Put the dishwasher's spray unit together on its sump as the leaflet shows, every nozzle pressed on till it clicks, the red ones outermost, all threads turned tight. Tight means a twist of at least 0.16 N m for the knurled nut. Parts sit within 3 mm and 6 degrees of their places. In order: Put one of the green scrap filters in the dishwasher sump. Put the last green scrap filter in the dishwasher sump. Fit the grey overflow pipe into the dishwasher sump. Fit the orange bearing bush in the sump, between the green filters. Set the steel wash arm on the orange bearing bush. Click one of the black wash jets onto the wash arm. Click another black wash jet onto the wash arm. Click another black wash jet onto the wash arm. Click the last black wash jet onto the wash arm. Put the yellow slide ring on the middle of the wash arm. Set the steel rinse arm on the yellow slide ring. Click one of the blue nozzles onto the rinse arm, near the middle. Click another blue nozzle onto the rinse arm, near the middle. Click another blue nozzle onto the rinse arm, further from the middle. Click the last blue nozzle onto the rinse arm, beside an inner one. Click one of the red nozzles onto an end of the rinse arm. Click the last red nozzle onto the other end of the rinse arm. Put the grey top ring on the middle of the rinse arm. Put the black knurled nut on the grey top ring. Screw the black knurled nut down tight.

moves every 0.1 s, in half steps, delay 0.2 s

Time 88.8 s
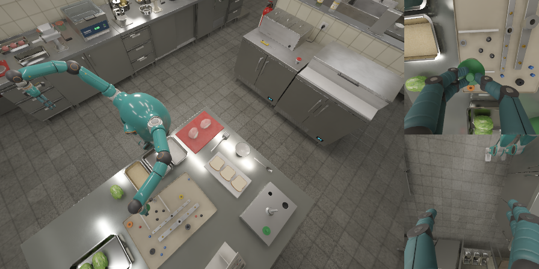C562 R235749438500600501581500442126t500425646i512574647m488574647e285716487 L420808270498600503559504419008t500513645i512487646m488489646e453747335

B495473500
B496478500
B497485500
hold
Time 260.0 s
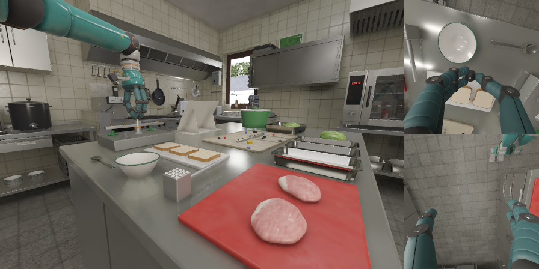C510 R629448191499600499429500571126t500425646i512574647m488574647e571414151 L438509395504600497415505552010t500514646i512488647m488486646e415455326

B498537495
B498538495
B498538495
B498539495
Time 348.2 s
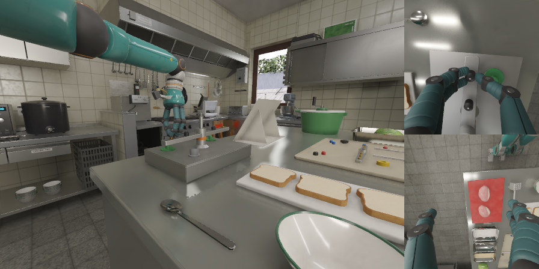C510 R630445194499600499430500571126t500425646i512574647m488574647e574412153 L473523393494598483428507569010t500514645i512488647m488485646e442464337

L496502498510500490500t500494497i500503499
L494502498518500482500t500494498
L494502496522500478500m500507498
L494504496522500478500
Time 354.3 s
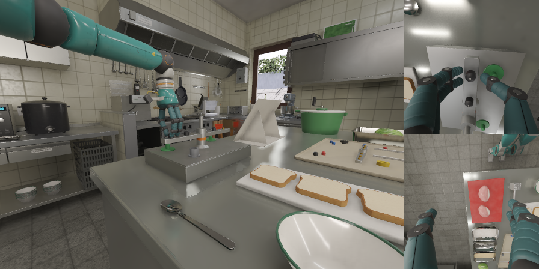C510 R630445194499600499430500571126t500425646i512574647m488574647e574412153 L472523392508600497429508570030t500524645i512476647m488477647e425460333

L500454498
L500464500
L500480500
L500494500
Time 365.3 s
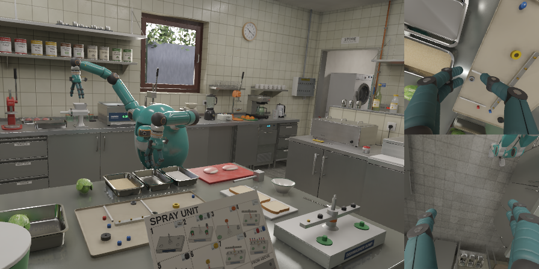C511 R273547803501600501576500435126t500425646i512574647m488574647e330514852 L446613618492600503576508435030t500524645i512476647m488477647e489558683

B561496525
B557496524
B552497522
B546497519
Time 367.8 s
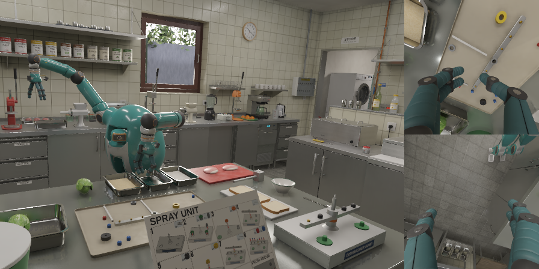C511 R239547739501600501585500447126t500425646i512574647m488574647e285514792 L444610581495600500580504440027t500523645i512479646m488478646e470557652

L545506484493534486500i500499500m500499500
L543508485493534486500t500501500
L543510485493534486500
L544512486493532486500
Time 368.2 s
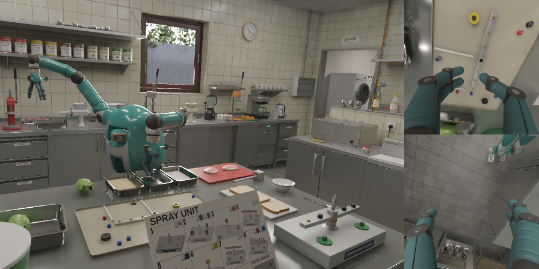C511 R239547739501600501585500447126t500425646i512574647m488574647e285514792 L454611578503600494562493422028t500523646i512478646m488478646e472557653

L545512484495532485500
L543512485495534485500
L541514485495534485500
L543514485498532483500
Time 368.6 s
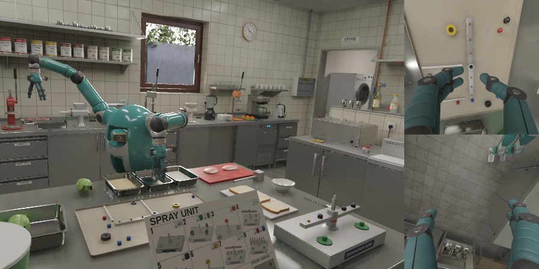C511 R239547739501600501585500447126t500425646i512574647m488574647e285514792 L464613575511599488539484409029t500524645i512478646m488477647e474558654

L543516485498532483500
L543516485498532483500
L544516486498532481500
L543516485498532481500
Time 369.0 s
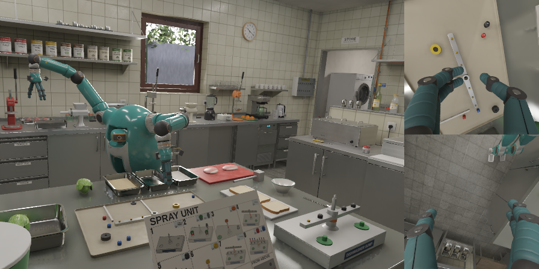C511 R239547739501600501585500447126t500425646i512574647m488574647e285514792 L472616572519597483517480403029t500524645i512478646m488477647e476559655

L541518485500532482500
L541518485501532480500
L541520485503532480500
L543520485503530480500
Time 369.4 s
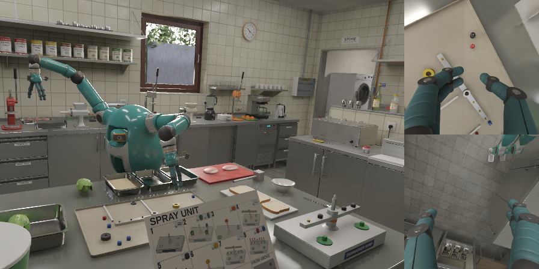C511 R239547739501600501585500447126t500425646i512574647m488574647e285514792 L481619569526594477490479403029t500524645i512478646m488477647e477561656

L540520487503530480500
L540520487503530478500
L540520487503530478500
L541524485506528477500
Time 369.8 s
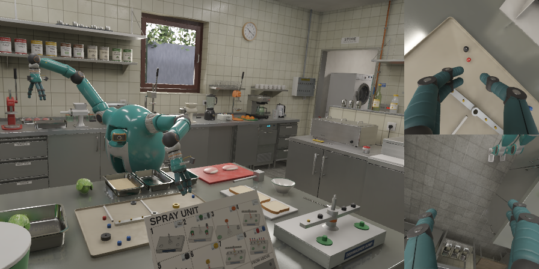C511 R239547739501600501585500447126t500425646i512574647m488574647e285514792 L491624565535589471461485409029t500524645i512478646m488477647e478563656

L541524485506528477500
L538524486506528477500
L538526488507528477500
L538528488507528477500
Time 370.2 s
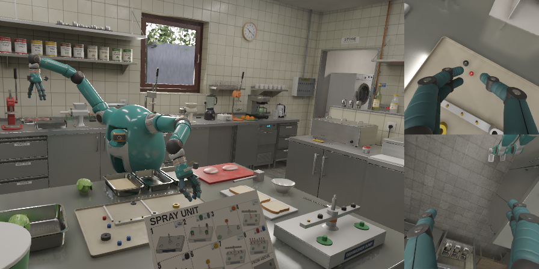C511 R239547739501600501585500447126t500425646i512574647m488574647e285514792 L499628562542584467443496418029t500524645i512478646m488477647e478566655

L536530488507526477500
L532532487507524477500
L525534489506518483500
L520532494503512488500
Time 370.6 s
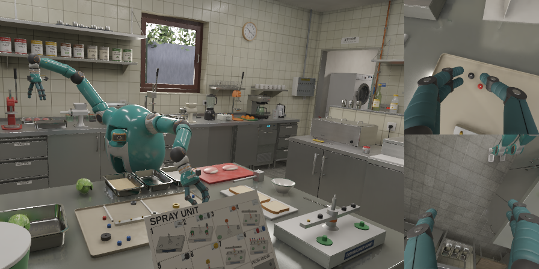C511 R239547739501600501585500447126t500425646i512574647m488574647e285514792 L509634559549578461427513434029t500524645i512478646m488477647e477570654

L511520498
L504508499
hold
L498500500
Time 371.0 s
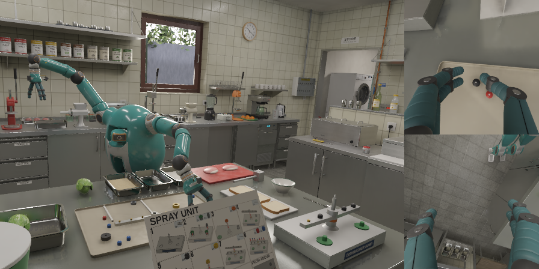C511 R239547739501600501585500447126t500425646i512574647m488574647e285514792 L513640558552574458422523442029t500524645i512478646m488477647e476574653

L498502500
L500512500
L500524502
L500532502
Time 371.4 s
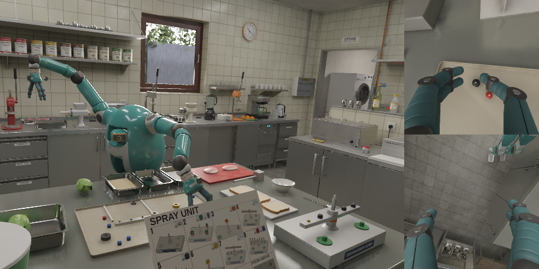C511 R239547739501600501585500447126t500425646i512574647m488574647e285514792 L513641557552574458422522442029t500524645i512478646m488477647e476575653

L500534500
L500534500
L498532500
L500526500
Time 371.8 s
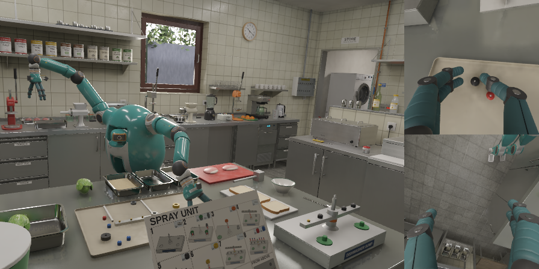C511 R239547739501600501585500447126t500425646i512574647m488574647e285514792 L513647558552574458422522442029t500524645i512478646m488477647e474578652

L500518500502500500500
hold
hold
hold
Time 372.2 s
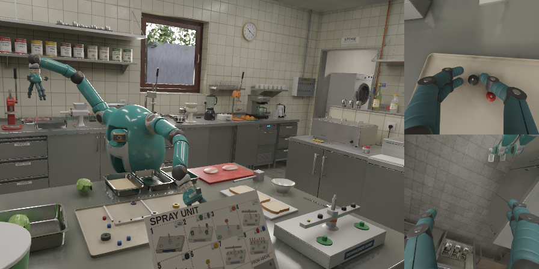C511 R239547739501600501585500447126t500425646i512574647m488574647e285514792 L513652557552574459422522442028t500523645i512478646m488477647e472582651

hold
L498502500
hold
Lt500501501
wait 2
Lt500496500m500504501
Lt500496502
Lm500504501
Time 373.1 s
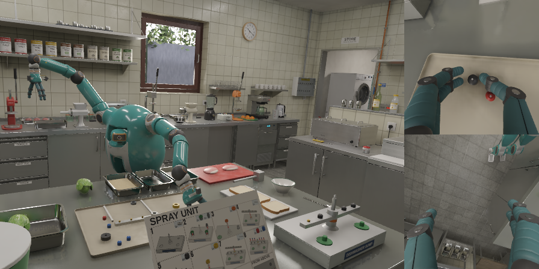C511 R239547739501600501585500447126t500425646i512574647m488574647e285514792 L513652557552575459422522442028t500523645i512478646m488477647e472582651

Lm500505500
Lm500506500
Lm500506499
Lm500506499
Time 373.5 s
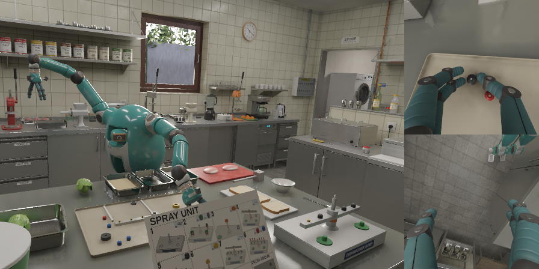C511 R239547739501600501585500447126t500425646i512574647m488574647e285514792 L512652557552575458422522442021t500519647i512478646m488482648e472582651

Lm500507499
hold
Lm500507499
Lm500508498
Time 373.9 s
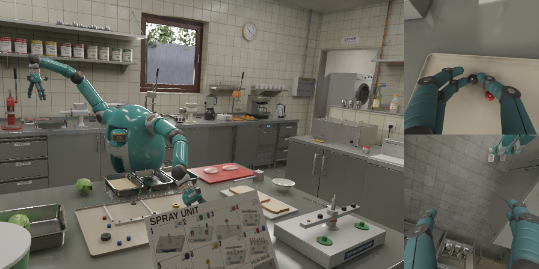C511 R239547739501600501585500447126t500425646i512574647m488574647e285514792 L512651557552575459422522442019t500519647i512478646m488487648e472582651

Lm500509497
hold
hold
Lm500508497
L500502500
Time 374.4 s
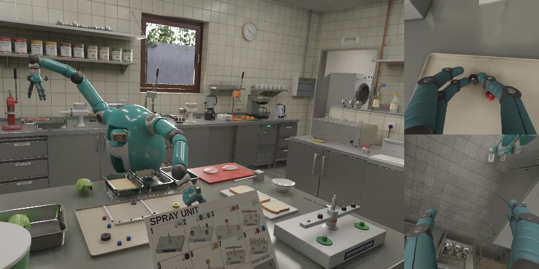C511 R239547739501600501585500447126t500425646i512574647m488574647e285514792 L513651558552575459422522442019t500520648i512478646m488489648e472582651

L500494500
L500484498
L502466499m500507497
L500458500e507466504
L500472500m500505497
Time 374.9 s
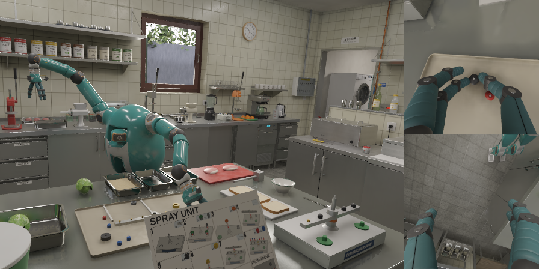C511 R239547739501600501585500447126t500425646i512574647m488574647e285514792 L513650557552575459422523442020t500522648i512478646m488490647e473581651

Lm500504498
L500500500m500503498
hold
hold
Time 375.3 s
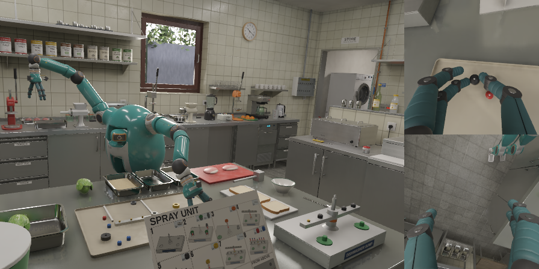C511 R239547739501600501585500447126t500425646i512574647m488574647e284514792 L513644557552575459422523442020t500522648i512478646m488491646e474577652

L485480505
L468462507
L441454513498500500500
L419460520
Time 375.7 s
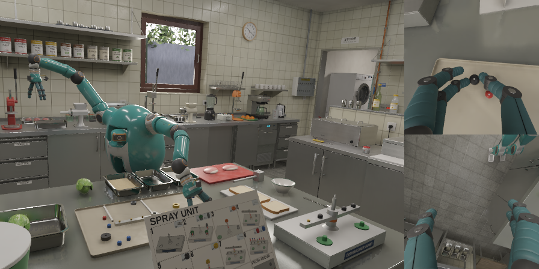C511 R239547739501600501585500447126t500425646i512574647m488574647e284514792 L511643558552575459422523442021t500522648i512478646m488490646e475575652

L407468521
L404476523
L400484524
L400488524
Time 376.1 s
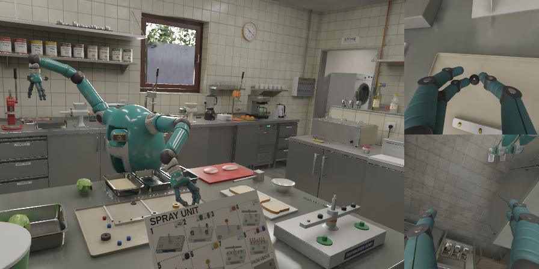C511 R239547739501600501585500447126t500425646i512574647m488574647e285514792 L496635562552574458422522442021t500522648i512478646m488490646e478566655

L400494524
L400498524
L400504524
L400512524e458502476
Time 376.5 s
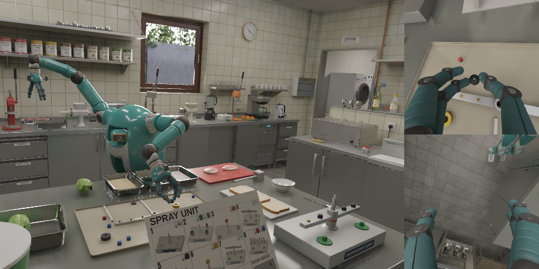C511 R239547739501600501585500447126t500425646i512574647m488574647e285514792 L477632566552575458422522442021t500522648i512478646m488490646e475564654

L402522524
L406532523
L417550520
L435564515
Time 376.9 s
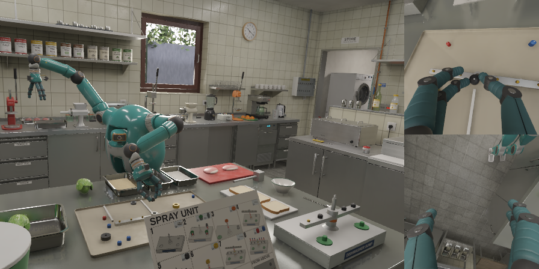C511 R239547739500600501585500447126t500425646i512574647m488574647e285514792 L453634572552575459422522442021t500522648i512478646m488490646e467565649

L463564508
L487554503
L498536501500500500500
L500520500
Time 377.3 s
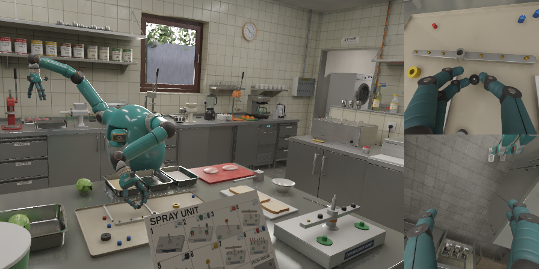C511 R239547739501600501585500447126t500425646i512574647m488574647e285514792 L439647575553575459422523442021t500522648i512478646m488490646e458572645

hold
hold
hold
Lt500498500m500500501
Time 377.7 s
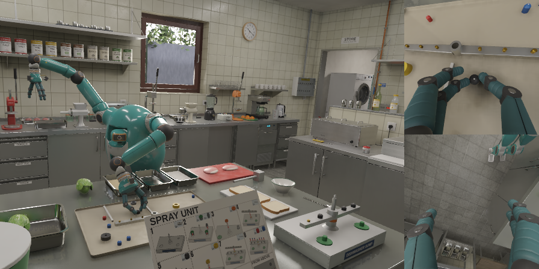C511 R239547739500600501585500447126t500425646i512574647m488574647e285514792 L438652575553574459422523441021t500522648i512478646m488490646e457574644

Lt500499500m500501500
Lt500502500i500498500m500499500
Lt500503500i500497500m500498499
Lt500505499i500495500m500496499
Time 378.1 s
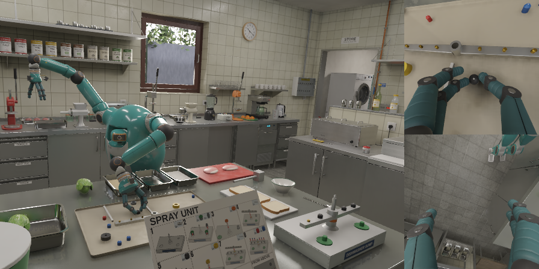C511 R239547739501600501585500447126t500425646i512574647m488574647e285514792 L438652575553575459422523442021t500522648i512478646m488489647e457574644

Lt500507499i500493500m500488500
Lt500503498i500496500
Lt500500498i500499500
Lt500497498i500504500
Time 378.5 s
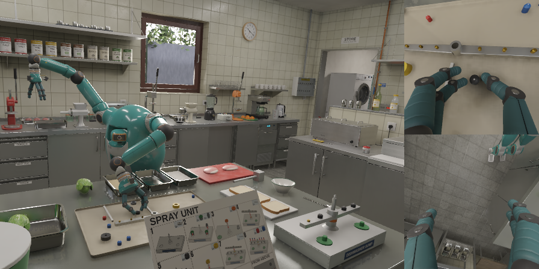C511 R239547739501600501585500447126t500425646i512574647m488574647e284514792 L438652575553575459422523442030t500527648i512473647m488485646e457574644

Li500505500
Lm500499500
Lt500499500
hold
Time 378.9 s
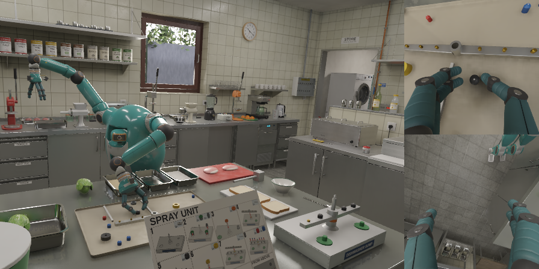C511 R239547739501600501585500447126t500425646i512574647m488574647e284514792 L438652575553575459422523442033t500526646i512475647m488477647e457574644

hold
L500478500
L500460500503500503500
L502462500512502511500
L502480500520504519500
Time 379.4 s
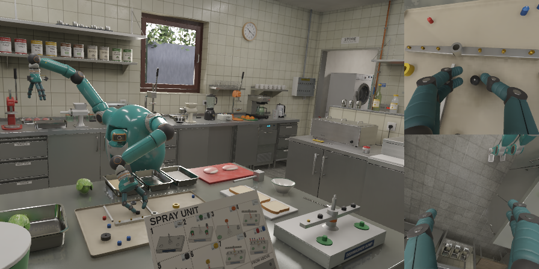C511 R239547739501600501585500447126t500425646i512574647m488574647e284514792 L438649575552575459422523442031t500525646i512476646m488477647e457574644

L503488497526504522500
L501490496527504523500
L500490498525504524500
L500490498525504524500
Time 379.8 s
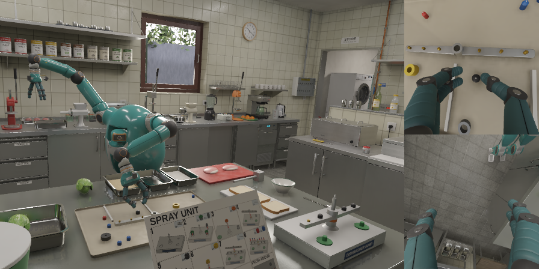C511 R239547739501600501585500447126t500425646i512574647m488574647e285514792 L438645575542585468418520446031t500525646i512476646m488477647e461570646

L500494498525504524500
L499500498525506526500
L499504496523506526500
L501506496521504523500
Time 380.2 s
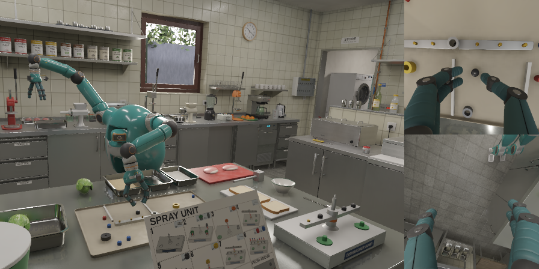C511 R239547739501600501585500447126t500425646i512574647m488574647e285514792 L438643575523596487413514452031t500525646i512476646m488477647e461570646

L500508500518504519500
L502508500513504513500
L502506500506502508500
hold
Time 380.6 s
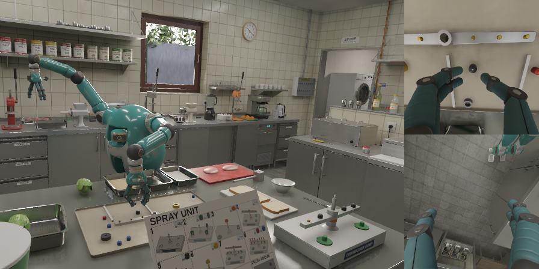C511 R239547739501600501585500447126t500425646i512574647m488574647e285514792 L437644575507600500410506457031t500525646i512476646m488477647e458573644

hold
hold
L499512496
L497526493
L497534495
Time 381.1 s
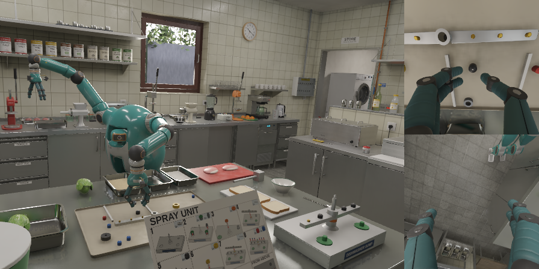C511 R239547739501600501585500447126t500425646i512574647m488574647e285514792 L438645575505600502410505457031t500525646i512476646m488477647e457574644

L500534498
L500528500
L500518502
L500508500500500500500
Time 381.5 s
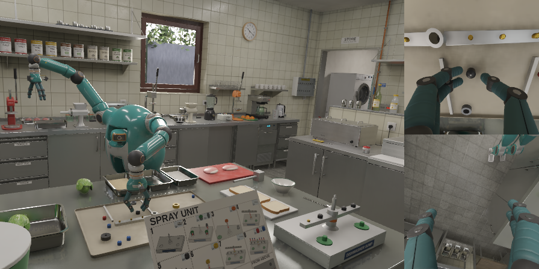C511 R239547739501600501585500447126t500425646i512574647m488574647e285514792 L437651574505600502410505457031t500525646i512476646m488477647e454578643

hold
hold
hold
L500500502t500496500i500504500m500504500
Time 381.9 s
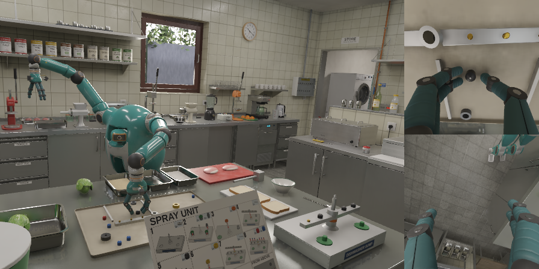C511 R239547739501600501585500447126t500425646i512574647m488574647e285514792 L437653574505600502410505457031t500525645i512476646m488477647e454579643

L500498502t500495500i500505500m500505500
Lt500495500m500505500
Lt500495500i500505500m500505500
Lt500495500i500505500m500505500
Lt500495500i500505500m500505500
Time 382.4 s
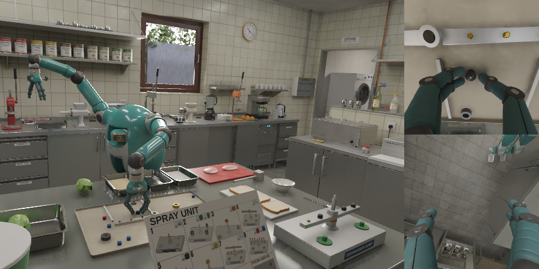C511 R239547739501600501585500447126t500425646i512574647m488574647e285514792 L437653574505600502410505457023t500521645i512480646m488480647e454579643

Lt500495500i500505500m500505500
Lt500495500i500505500m500505500
Lt500501500i500500499m500502500
Lt500497499i500503499m500503499
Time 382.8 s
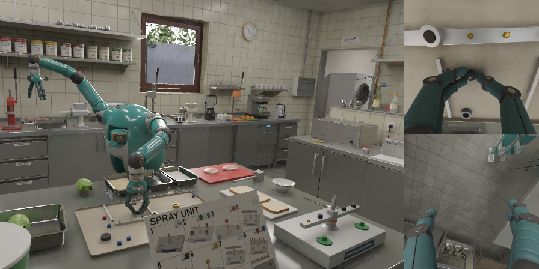C511 R239547739501600501585500447126t500425646i512574647m488574647e285514792 L437653574505600502410505457013t500516646i512485647m488485647e454579643

L500498500t500493497i500505498m500505498
L500490500m500504498
L500478500t500492497i500505498m500505498
L500462500
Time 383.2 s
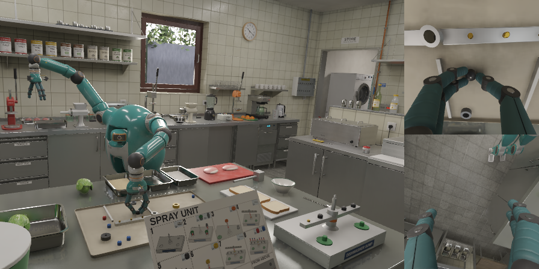C511 R239547739501600501585500447126t500425646i512574647m488574647e285514792 L437653574505600502410505457012t500516646i512485647m488487647e454579643

L500446500
L500432500
L500422500
L500416500
